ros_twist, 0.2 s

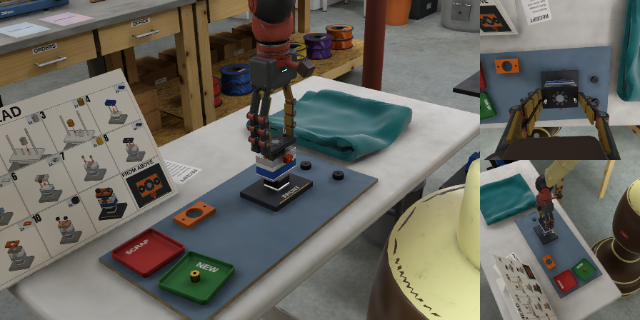R 553 -297 139, 0 0 -100, -12 -99 0, 78. Camera 4 551 631, 53 -70 -47, -81 -58 -6

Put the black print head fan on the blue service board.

twist: {linear: {x: 0.002, y: 0.000, z: 0.002}, angular: {x: 0.01, y: 0.01, z: 0.00}}
gripper: {position: 0.071}
